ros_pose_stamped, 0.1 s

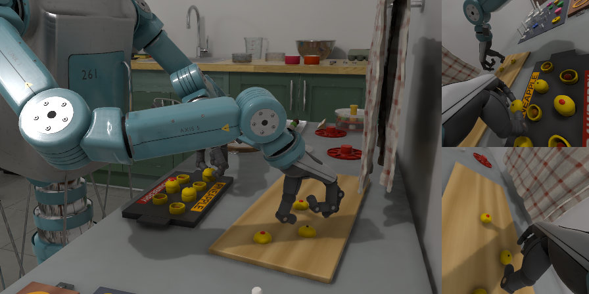R 647 -133 37, 0 0 -100, 76 64 0, 33, tips 15 14 109, 16 79 110, 7 43 74. L 415 3 45, 1 -1 -100, -83 56 -1, 13, tips 17 -26 106, 18 -64 108, 7 -43 71. Base. Camera 724 -769 346, -33 90 -27, 94 35 -1
right_pose: {position: {x: 0.6473, y: -0.1326, z: 0.0374}, orientation: {x: 0.422, y: 0.907, z: 0.000, w: 0.002}}
right_gripper: {position: 0.0326}
right_thumb: {thumb_x: 0.0154, thumb_y: 0.0138, thumb_z: 0.1088}
right_index: {index_x: 0.0155, index_y: 0.0795, index_z: 0.1096}
right_middle: {middle_x: 0.0065, middle_y: 0.0433, middle_z: 0.0742}
left_pose: {position: {x: 0.4150, y: 0.0030, z: 0.0448}, orientation: {x: -0.471, y: 0.882, z: -0.004, w: 0.001}}
left_gripper: {position: 0.0129}
left_thumb: {thumb_x: 0.0168, thumb_y: -0.0259, thumb_z: 0.1064}
left_index: {index_x: 0.0175, index_y: -0.0643, index_z: 0.1079}
left_middle: {middle_x: 0.0067, middle_y: -0.0433, middle_z: 0.0709}
base: {forward: 0.0000, left: 0.0000, turn_left: 0.000}

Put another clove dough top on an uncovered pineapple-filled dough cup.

right_pose: {position: {x: 0.6473, y: -0.1325, z: 0.0373}, orientation: {x: 0.422, y: 0.907, z: 0.000, w: 0.002}}
right_gripper: {position: 0.0330}
right_thumb: {thumb_x: 0.0154, thumb_y: 0.0137, thumb_z: 0.1089}
right_index: {index_x: 0.0155, index_y: 0.0796, index_z: 0.1096}
right_middle: {middle_x: 0.0065, middle_y: 0.0433, middle_z: 0.0743}
left_pose: {position: {x: 0.3946, y: -0.0022, z: 0.0348}, orientation: {x: -0.464, y: 0.886, z: 0.001, w: 0.002}}
left_gripper: {position: 0.0115}
left_thumb: {thumb_x: 0.0167, thumb_y: -0.0266, thumb_z: 0.1060}
left_index: {index_x: 0.0174, index_y: -0.0625, index_z: 0.1073}
left_middle: {middle_x: 0.0067, middle_y: -0.0433, middle_z: 0.0708}
